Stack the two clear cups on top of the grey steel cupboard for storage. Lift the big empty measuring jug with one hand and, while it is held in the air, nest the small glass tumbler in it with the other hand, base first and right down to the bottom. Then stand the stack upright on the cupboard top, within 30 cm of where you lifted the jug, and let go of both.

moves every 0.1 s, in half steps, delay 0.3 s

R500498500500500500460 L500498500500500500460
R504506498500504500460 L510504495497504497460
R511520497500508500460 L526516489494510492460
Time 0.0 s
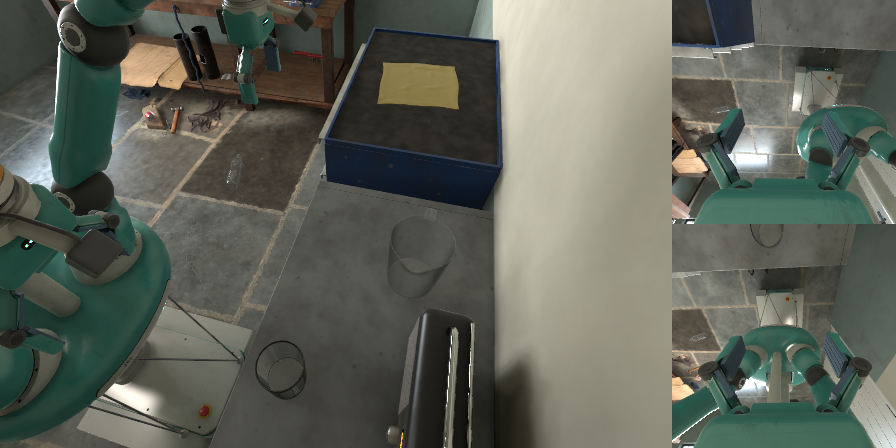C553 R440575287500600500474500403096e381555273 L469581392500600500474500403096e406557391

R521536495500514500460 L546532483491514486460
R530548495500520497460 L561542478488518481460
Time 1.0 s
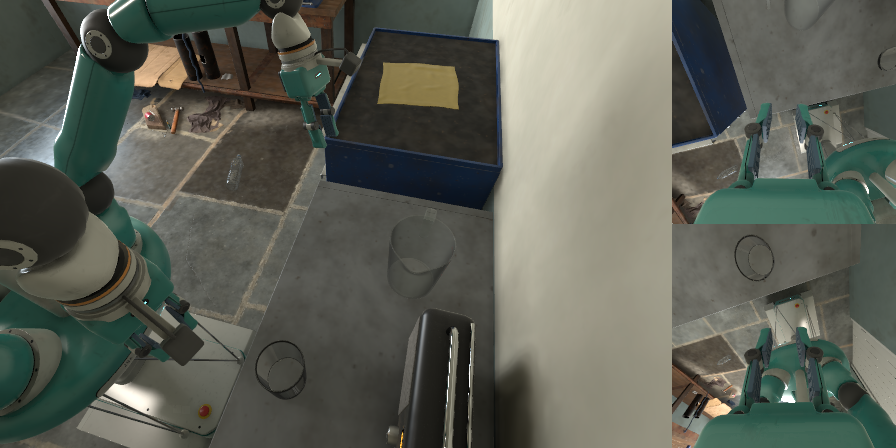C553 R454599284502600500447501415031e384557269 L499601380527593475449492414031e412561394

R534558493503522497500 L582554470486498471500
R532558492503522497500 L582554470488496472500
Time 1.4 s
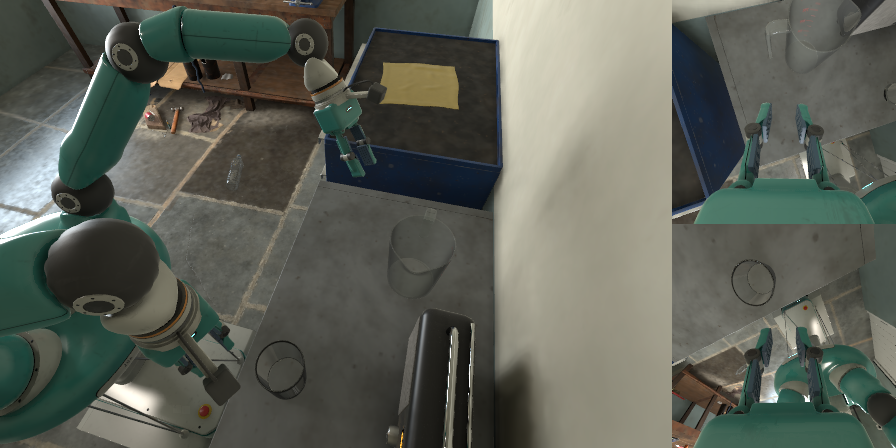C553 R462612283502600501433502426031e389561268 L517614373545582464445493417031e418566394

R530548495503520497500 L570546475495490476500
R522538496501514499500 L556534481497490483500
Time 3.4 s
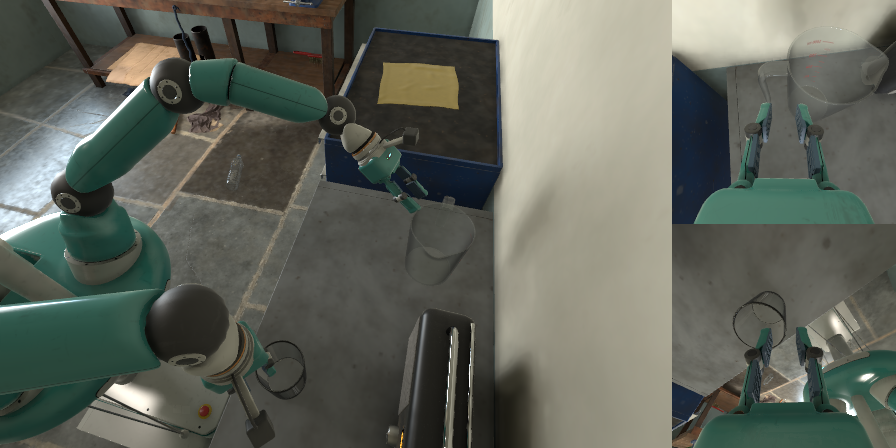C553 R471632281504600503418506443031e398568266 L544630367571562466456500410031e432580391

R501526501 L545528487
R499514501 L536526484
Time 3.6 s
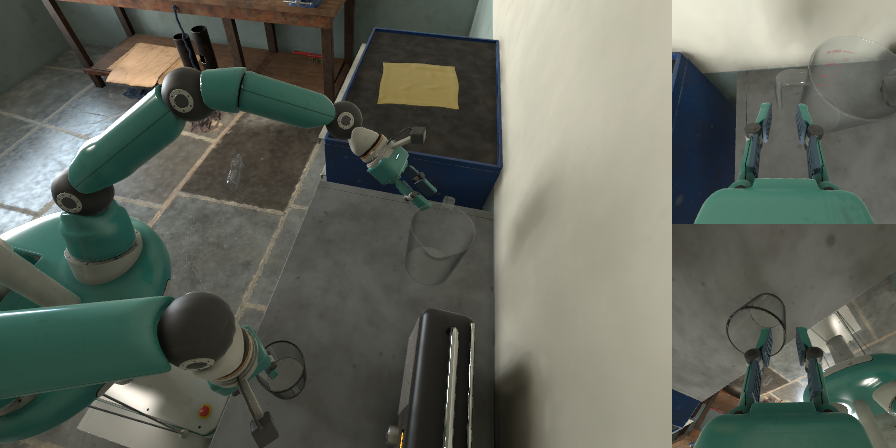C553 R471637281504600503418505443031e399569266 L550633370575558468461500408031e435584391

R499506501 L528520488
L517508494
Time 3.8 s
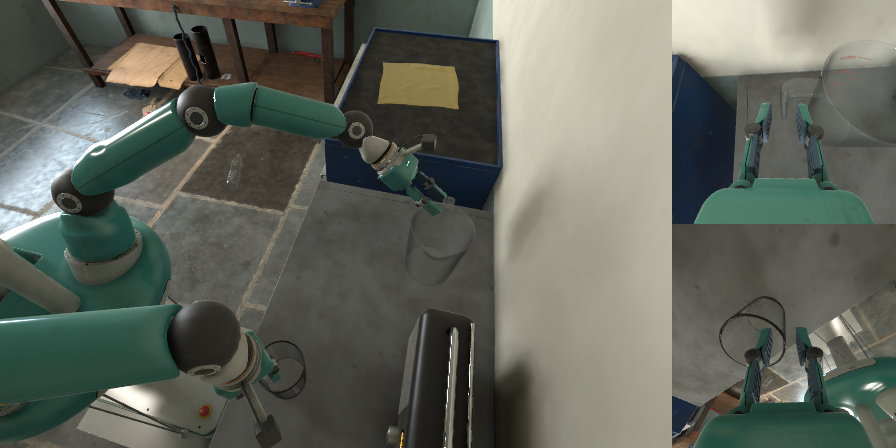C553 R472641281504600503418505443031e399570265 L556636369576558469463500407031e439591388

L506500497
hold
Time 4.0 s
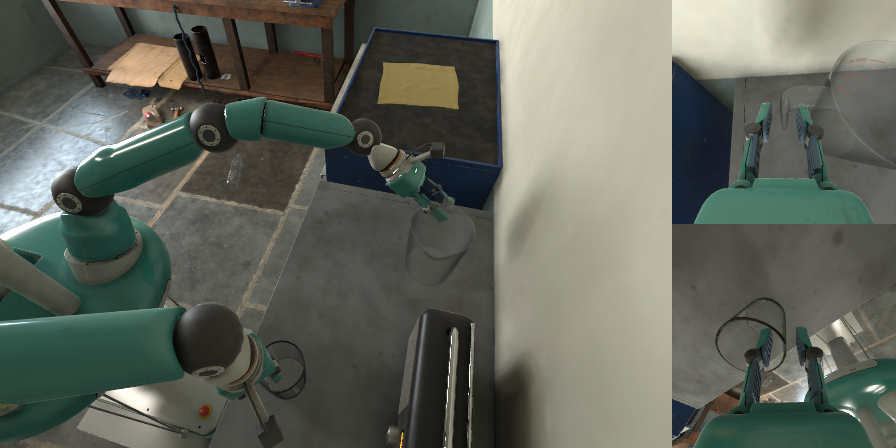C553 R472643281504600503418505443031e400570265 L560640367576558469463500407031e443598385

R497496500
hold
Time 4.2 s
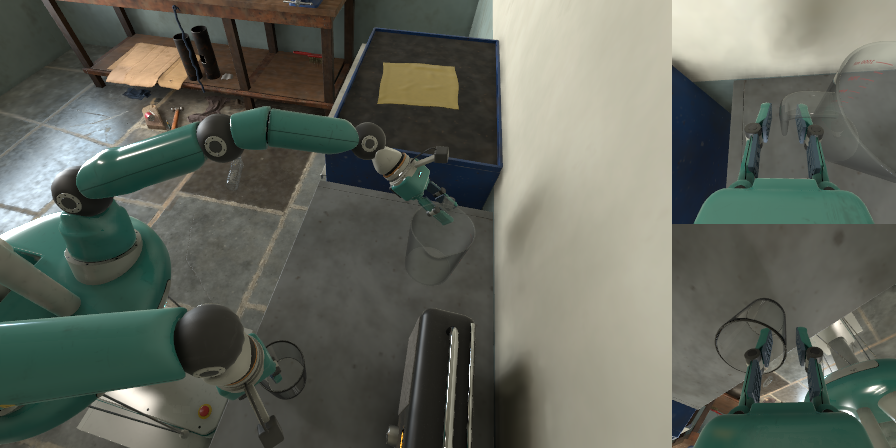C553 R472643281504600503418505443031e400570265 L562641366576558470463500407031e445603384

R499496499500500500469 L499498501500500500469
hold
hold
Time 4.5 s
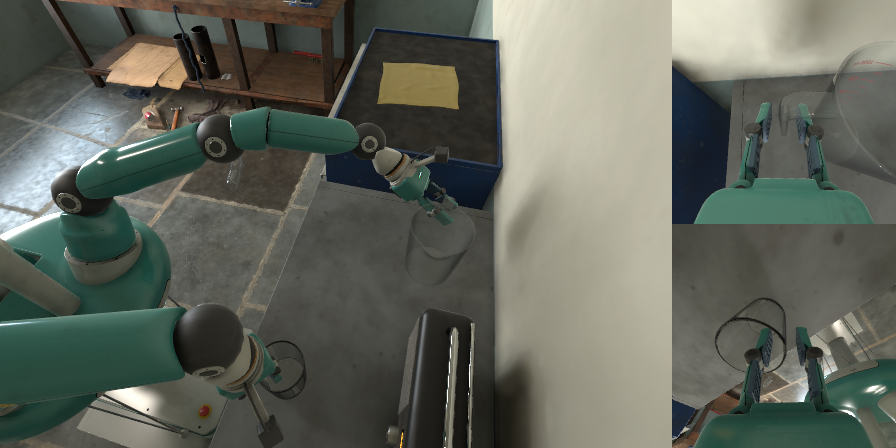C553 R472643281504600503418505443031e400570265 L562640366576558470463500407031e445603383

R499498501
hold
L500496500
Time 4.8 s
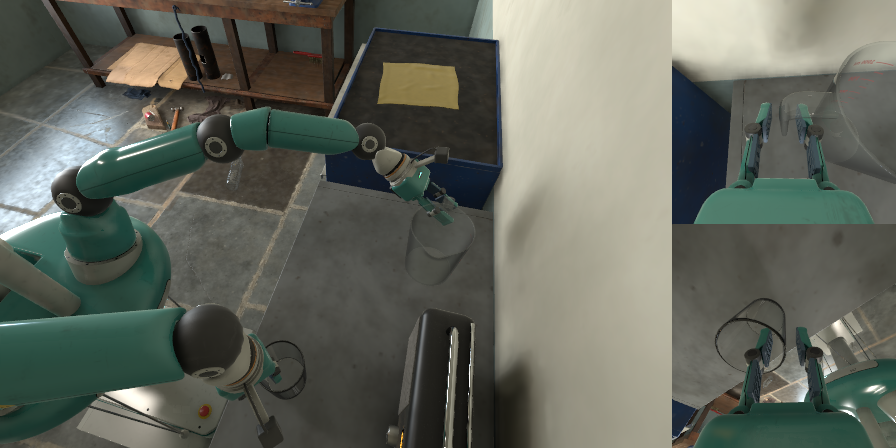C553 R472643281504600503418505443030e400570265 L562641366576558470463500407031e445604383

hold
hold
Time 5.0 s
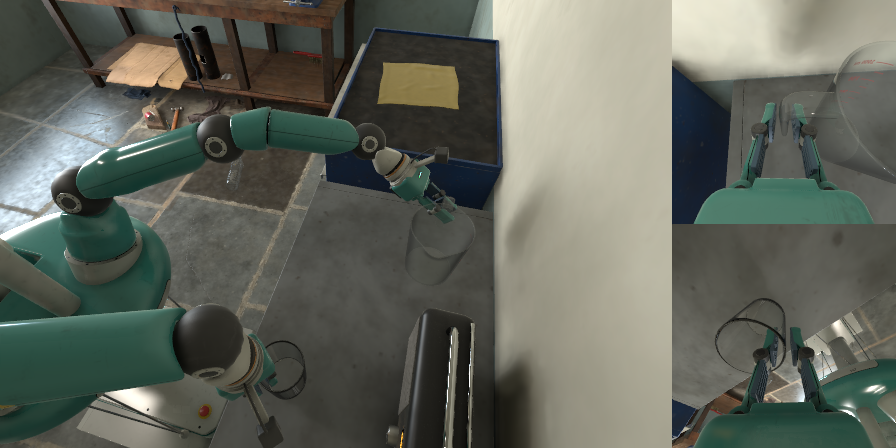C553 R472643281504600503418505443009e400570265 L562641366576558470463500407014e445604383

hold
hold
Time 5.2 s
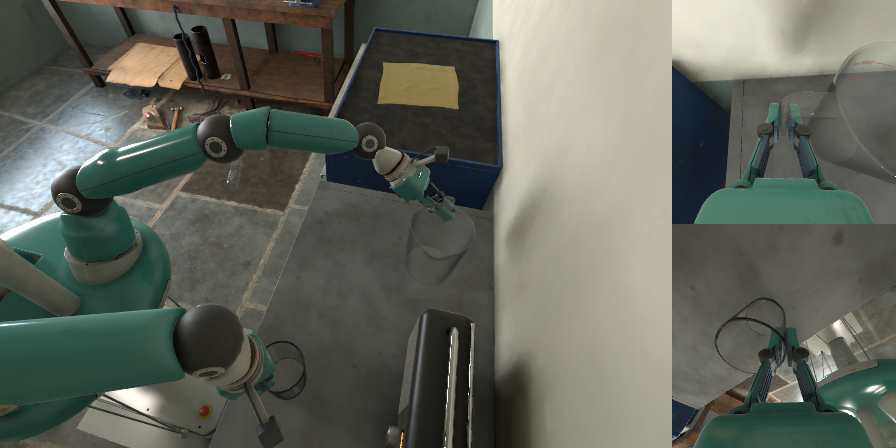C553 R472643281504600503418505443006e400570265 L562640366576558469463500407009e446604383

R499484501 L497488500
R499468504 L494474495503502497500
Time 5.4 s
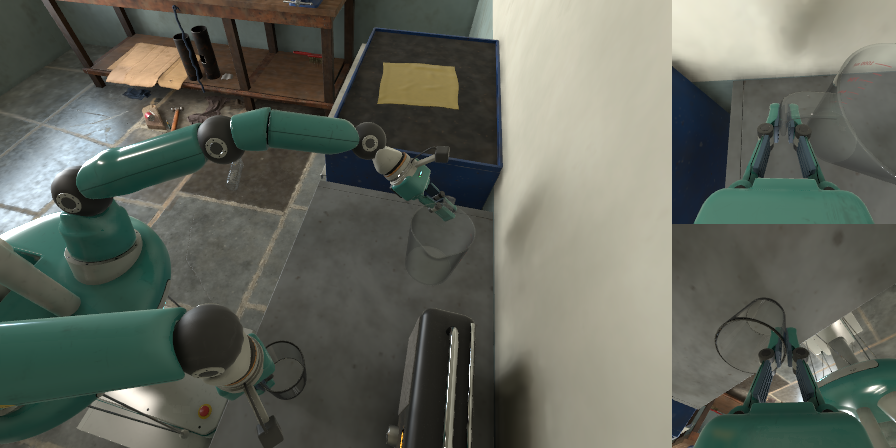C553 R472643281504600503418505443005e400570265 L562640366576558469463499407009e446604383

R499446510501502496500 L481460482503508497500
R498428520501504493500 L463454469501516496500
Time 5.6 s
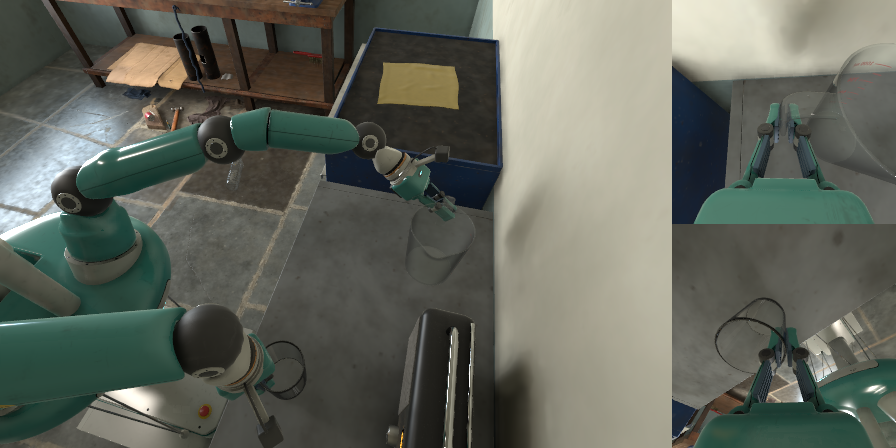C553 R472643281504600503418505443005e400570265 L562640366576558469463499407008e446604383

R498414531502504491500 L444456451503526494500
R499408540504506487500 L433462440503532494500
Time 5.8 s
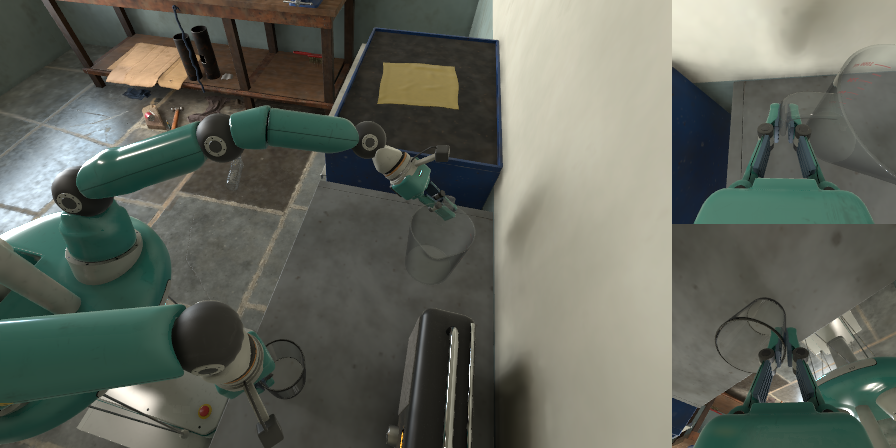C553 R472640281504600503418505443005e400570266 L561639366576558469462500407008e445602383

R499406543504508487500 L427466432504534493500
R500402544504508487500 L421468427504536493500
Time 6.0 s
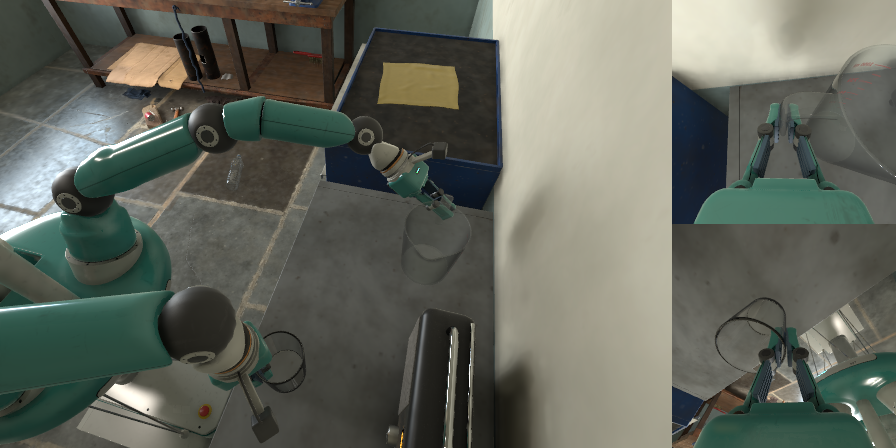C553 R472633283506600503417507444005e398568267 L558634362575557465457502410008e442595384

R502402545505508486500 L421468427504538493500
R500404547505508486500 L422468428504538493500
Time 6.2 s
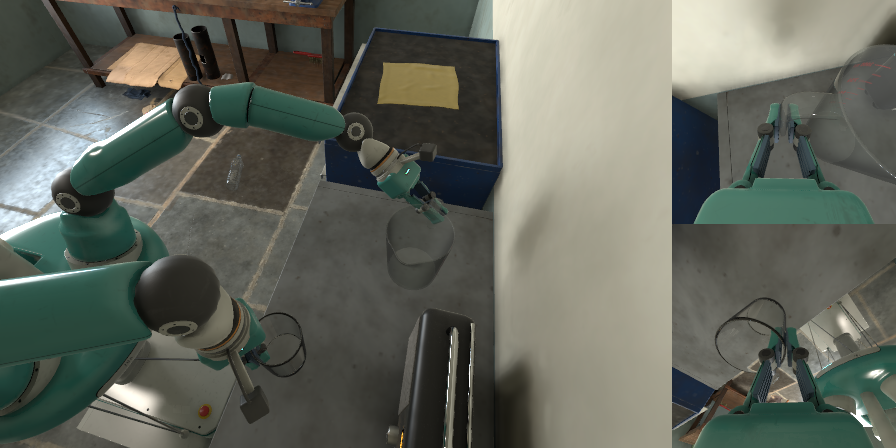C553 R472623287511599504417511446005e396566269 L551631356572556458447505416008e438587386

R500406544504508487500 L422468428504538493500
R500410541504508487500 L422468425504538493500
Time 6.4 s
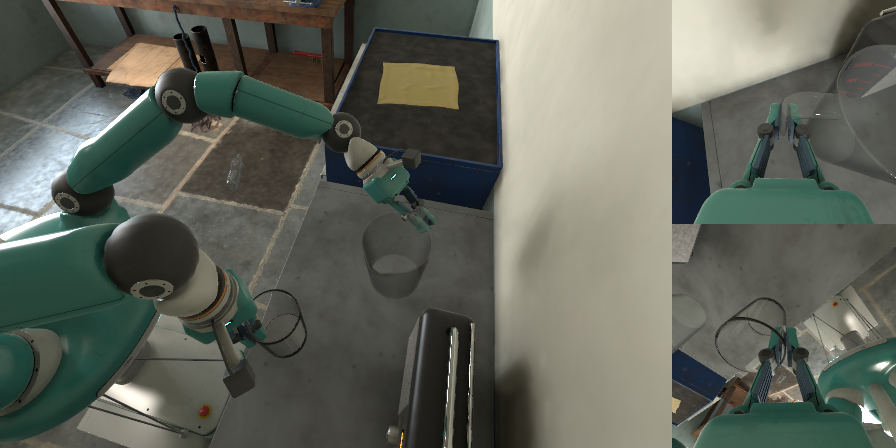C553 R472613292515599505416516449005e394564272 L542627348567554450436508424008e433580386

R501424534504506490500 L424470429505536494500
R500444527504504493500 L428472433504534496500
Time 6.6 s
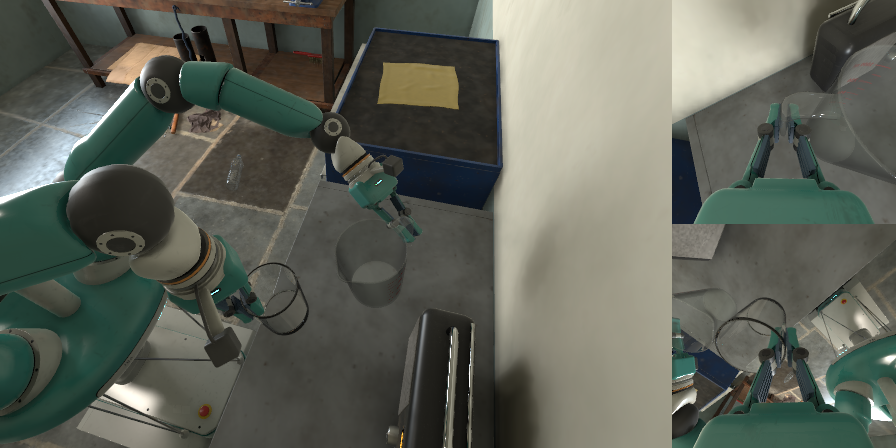C553 R473602297521598506415521452005e393563275 L534624340561553442426512434008e429575386

R501470514 L441476446503530494500
R500488506500502497500 L456482459501522496500
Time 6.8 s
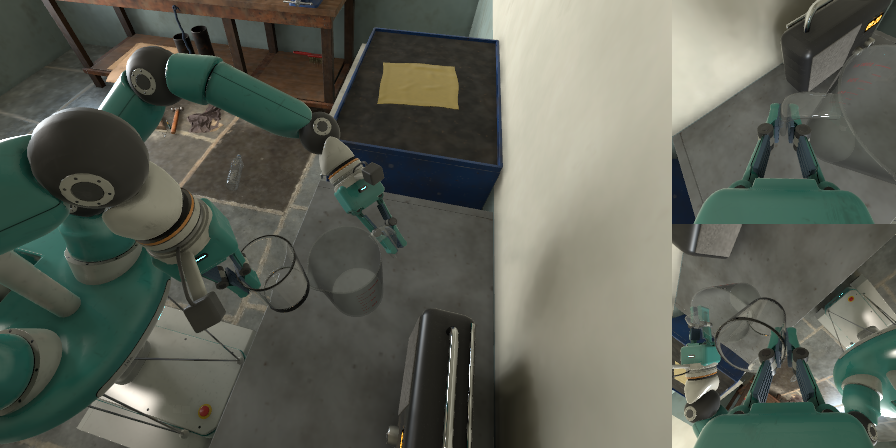C553 R473592302525597507414526455005e394564280 L525621332554553435418516445008e426571386

L474488478501512499500
L490494493
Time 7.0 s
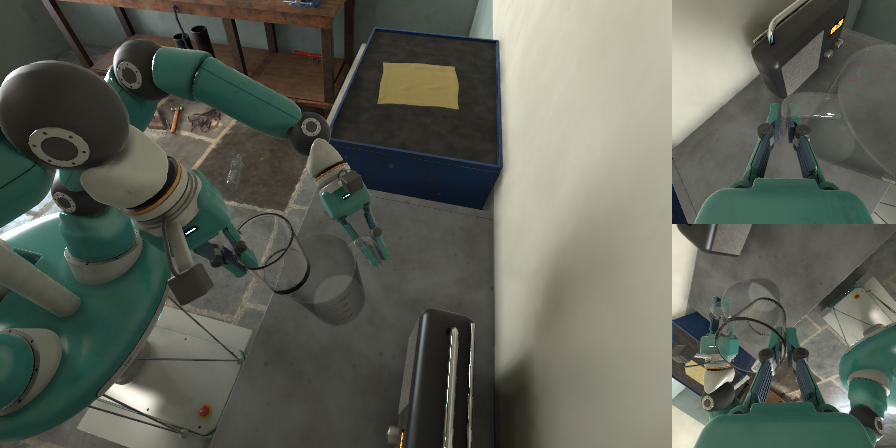C553 R473586305528596508414528457005e397566284 L517618324546553429412519456008e423568384

hold
L500496500499500501500
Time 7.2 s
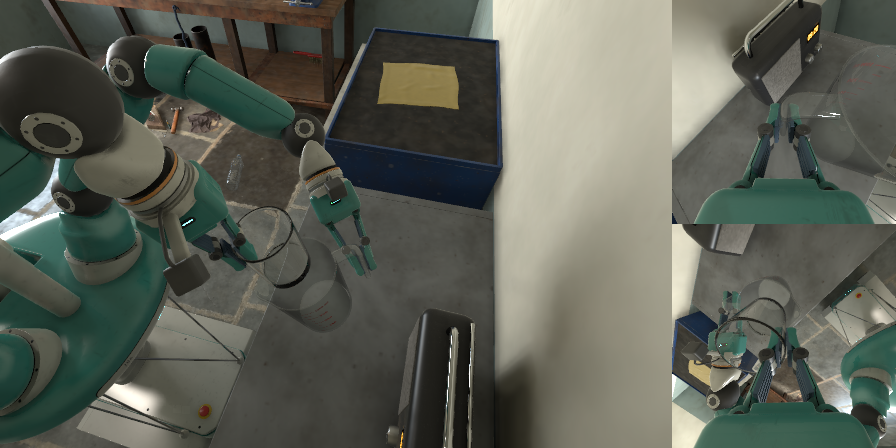C553 R473585305528596507414529457005e397567285 L512617319541553426409521465008e422567384

hold
R500496500
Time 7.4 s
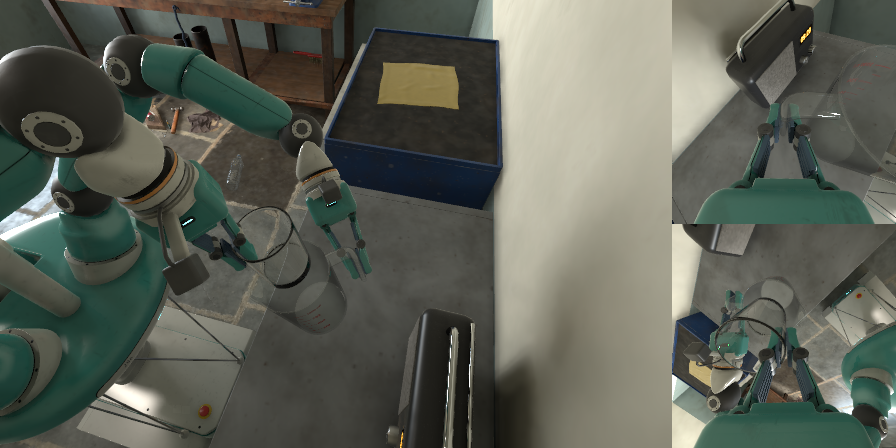C553 R473585306528596507414529457005e397567285 L511616318540553425408522466008e422567383

R504514504500500497500
R510538507500502497500
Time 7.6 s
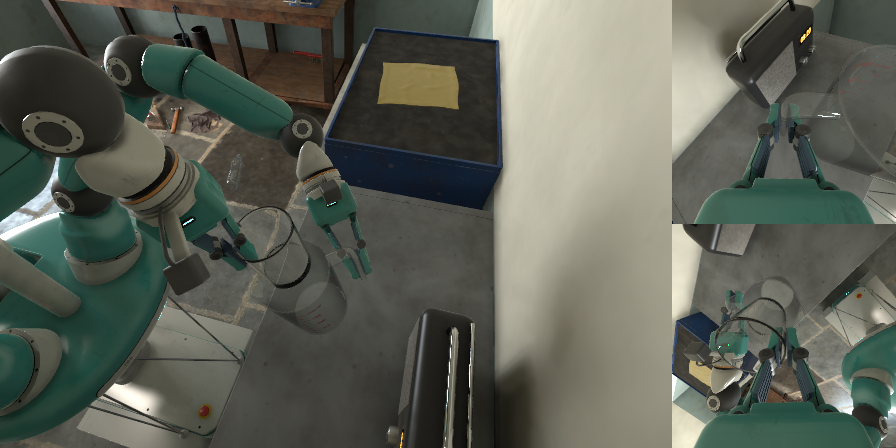C553 R473586306528596507414529457005e397567285 L511616318540553425408521466008e422567383

R513554507500504497500
R517562508500504497500
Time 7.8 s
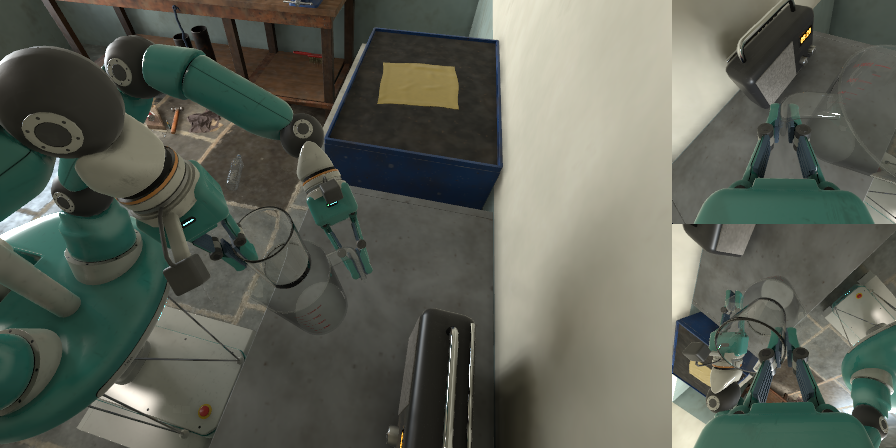C553 R473586305528596507414529457005e397567285 L511616318540553425408521466008e422567383

R517564508
R517566505499502499500
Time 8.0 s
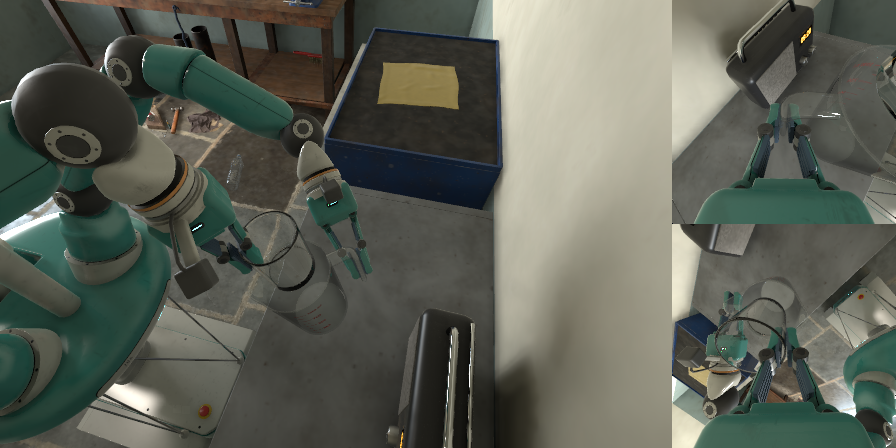C553 R474590306529595507414529458005e395565283 L511616318540553425408521466008e422567383

R516566504
R516564504
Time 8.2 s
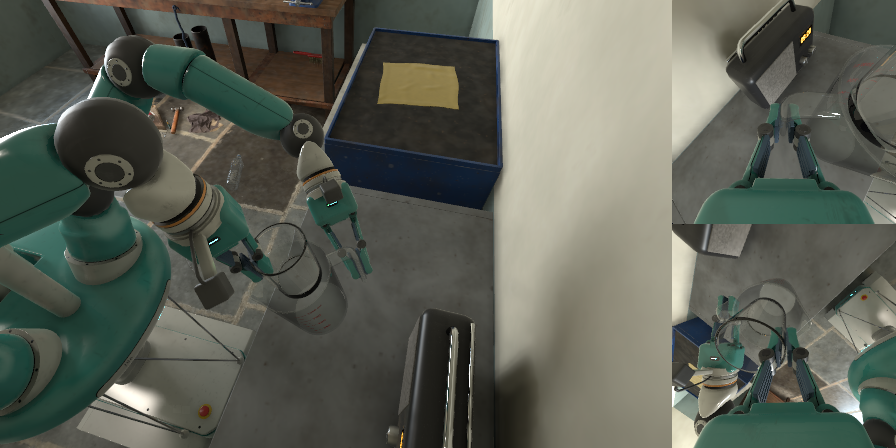C553 R477598307530595506414530459005e394564281 L511616318540553425408521466008e422567383

R516558504
R513550504
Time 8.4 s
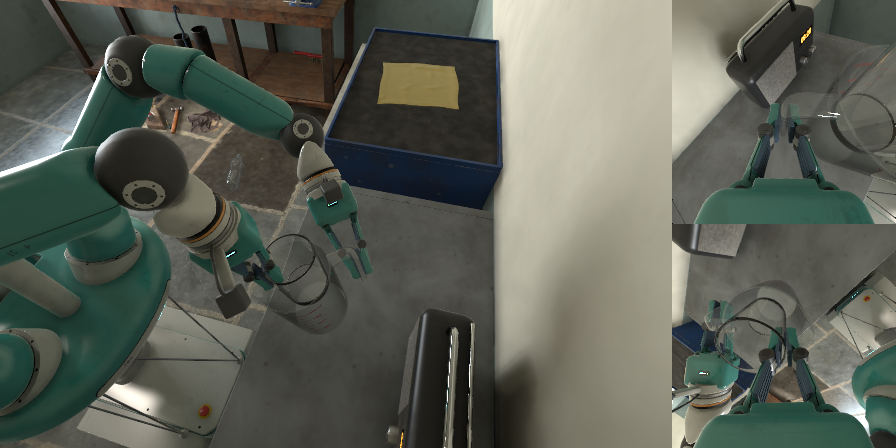C553 R479606308530595505413530460005e395565281 L512617318540553425408521466008e422567383

R509536502
R506526500
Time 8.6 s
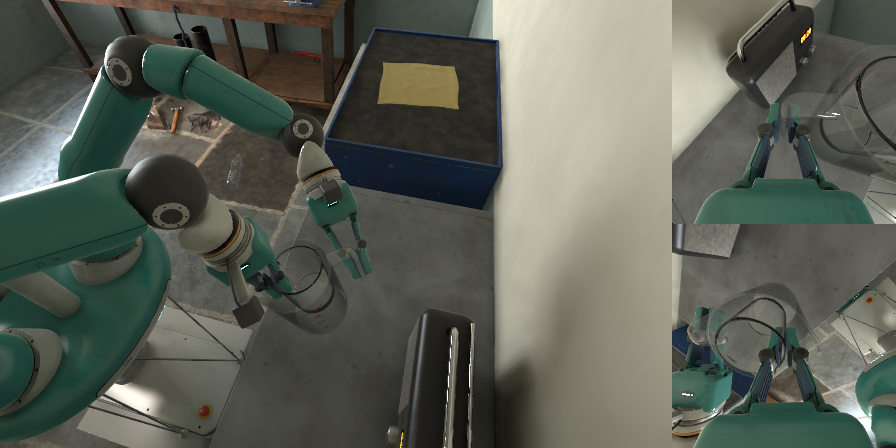C553 R481614308530595505413529460005e396566280 L511616318540553425408521466008e422567383

R504516501
R503512503
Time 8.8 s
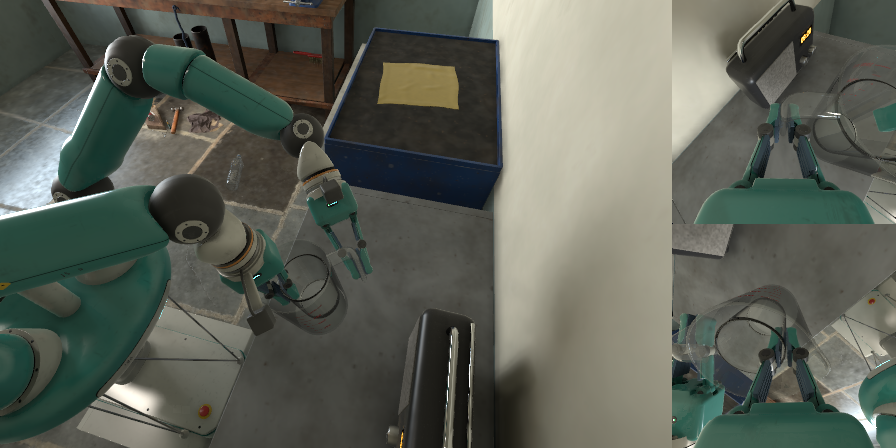C553 R483620308530595505413529460005e398567280 L512617318540553425408521466008e422567383

hold
R497500500
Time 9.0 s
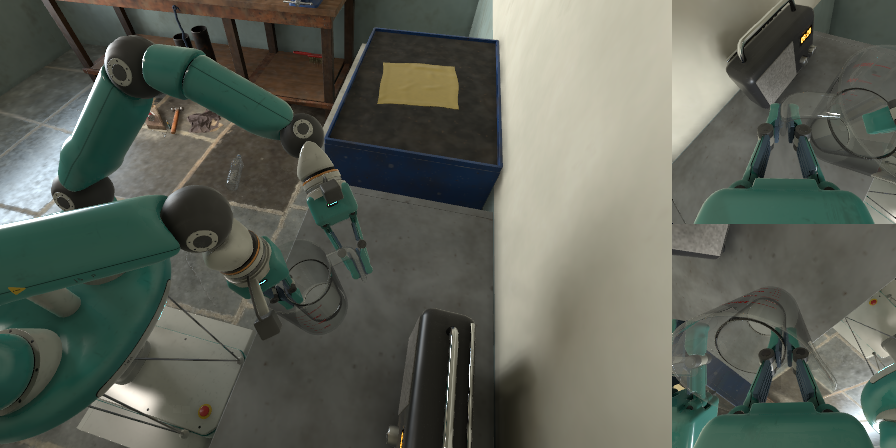C553 R484624308530595505413530460005e399568280 L511616318540553425408521466008e422567383

hold
hold
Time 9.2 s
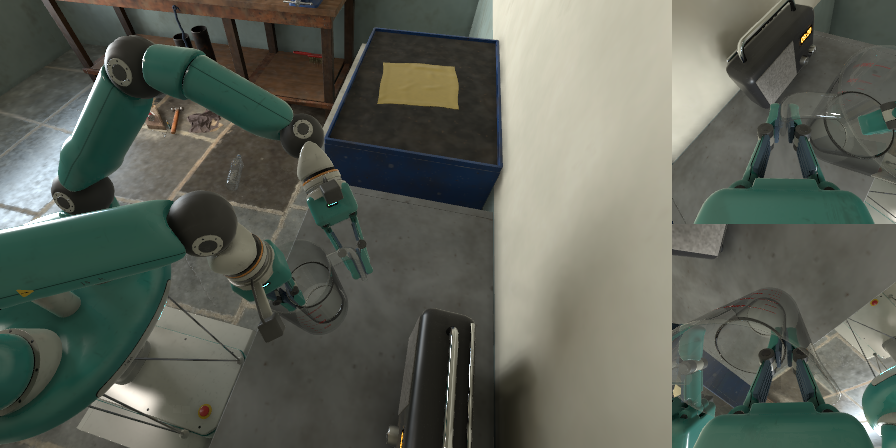C553 R484625308530595505413530460005e399568280 L512617318540553425408522466008e422567383

R499500501499500501510 L496494502
R499500501499500501509
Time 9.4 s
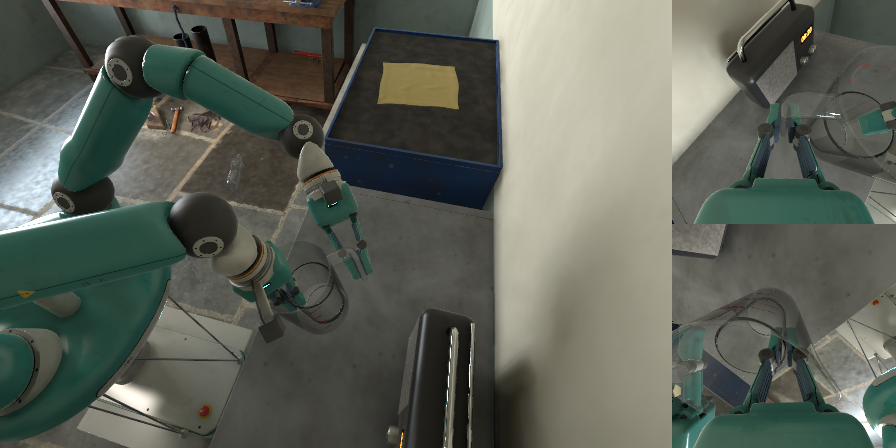C553 R484625308531595505413530460005e399568280 L512617318540553425408522466008e422567383

R499498501500500500500
hold
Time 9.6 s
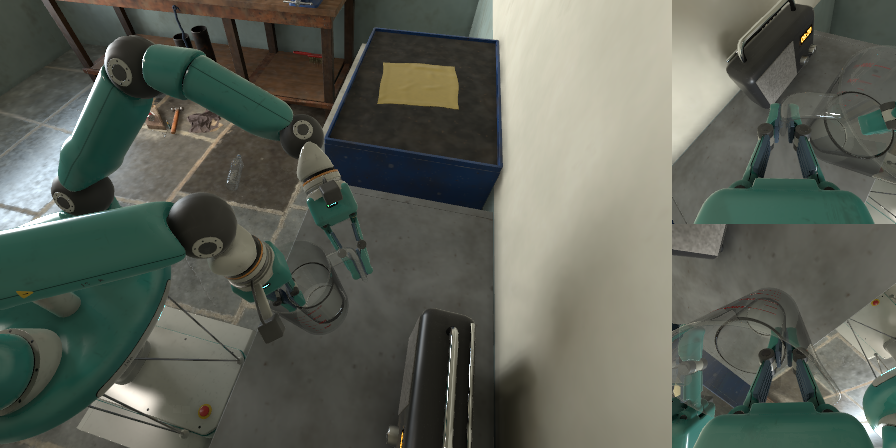C553 R484625308531595506413530460005e399568280 L512617318540553425408522466008e422567383

R497494500
R493480499
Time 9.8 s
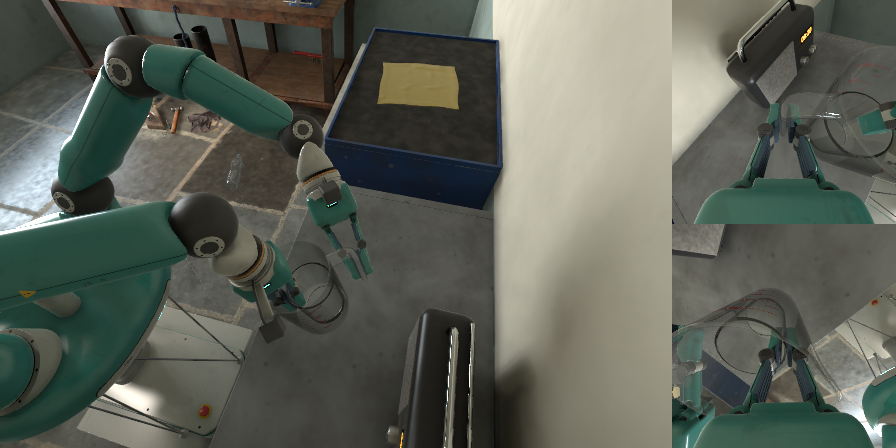C553 R484626309530595505413529460007e399569280 L512617318540553425408522466008e422567383

R489460498
R483438498
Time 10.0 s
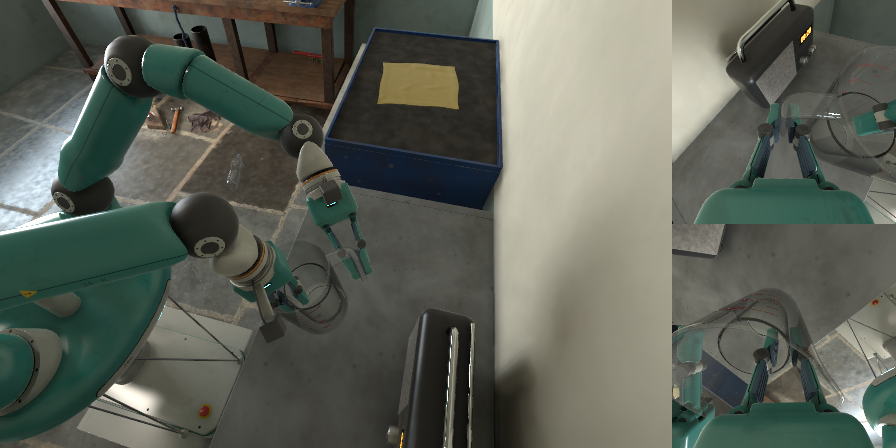C553 R484626309530595505413530460015e399569280 L511617318540553425408522466008e422567383

R476424497
R470416494
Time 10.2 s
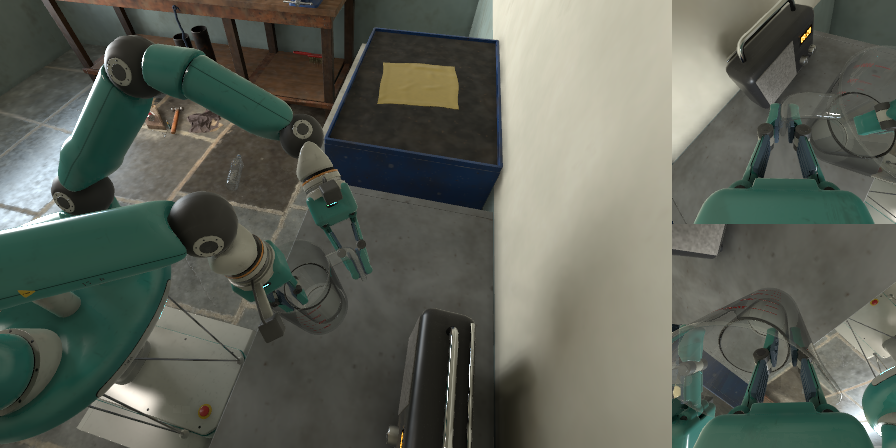C553 R484624308530595505413530460015e399568280 L512617318540553425408522466008e422567383

R463418490 L499498501499500504500
R447436481 L504514504498500509500
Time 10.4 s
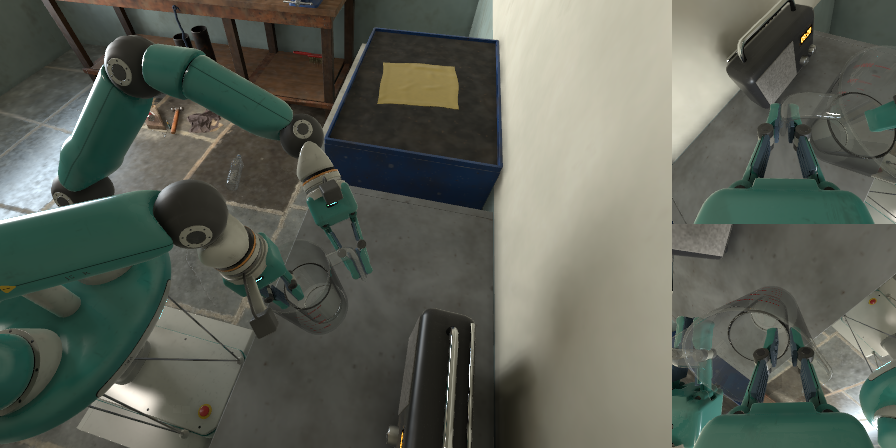C553 R482618308530595505413530460015e397567280 L511617318540553425408522466008e422567383

R431458472500500500540 L514534508496500516500
R419472464500500500540 L523550510497498521500
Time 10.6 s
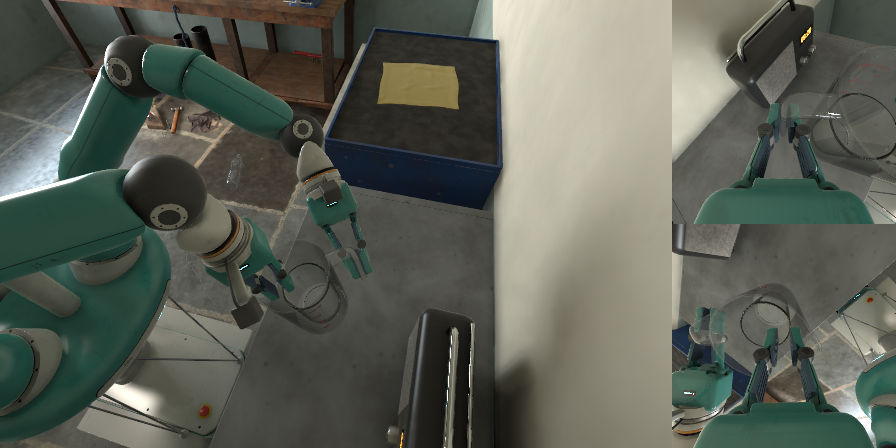C553 R479609307530595505413530460015e395564280 L511617318540553425408522466008e422567383

R418478462499500501540 L527558514495498526500
R425482466500500503540 L526558513495498526500
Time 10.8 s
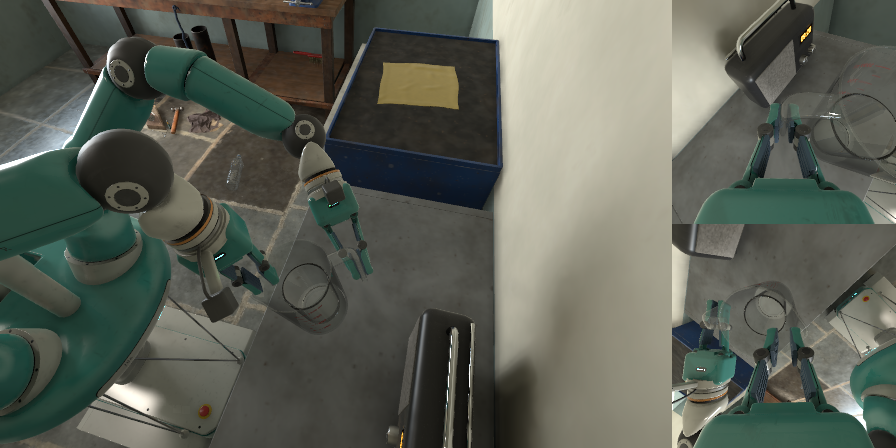C553 R474602305530595505413530460015e390561278 L512618319539554425408519466008e423568383

R442486474501500501540 L523554513497498521500
R468492484500500500540 L514542508498498514500
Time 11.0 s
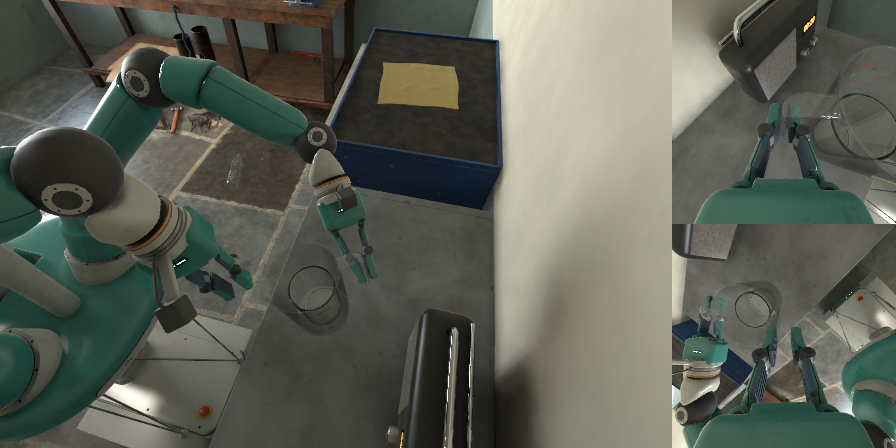C553 R465599301531595506414530460023e381555273 L515624320534556425407512466008e428573382

R488496495499500501540 L504528504498500509500
R497498503499500501540 L500516503
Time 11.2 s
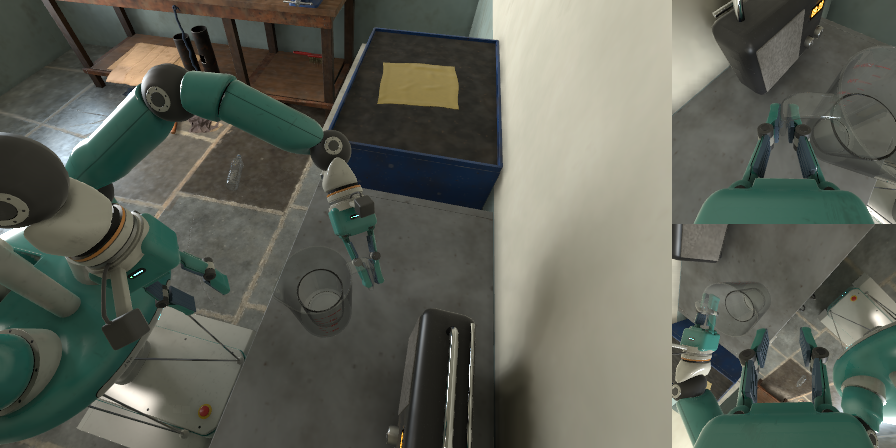C553 R457597298530595506413530460048e373552268 L518631321529558424406502466008e433579382

R499498501500500500534 L499510501
R497496500500500500500 L497504500
